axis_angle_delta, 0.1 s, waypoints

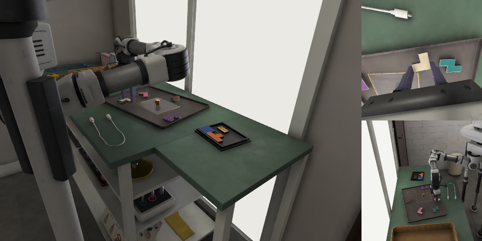R 718 10 49, 0 0 -100, 35 94 0, 42. Base. Camera -143 -457 403, 87 23 -43, 27 -96 3

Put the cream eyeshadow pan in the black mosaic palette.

position: -3.7 -12.9 3.7; rotation: 0.06 0.02 -1.00 6.9; gripper: 3.7
base: 0.0 -0.1 0.0
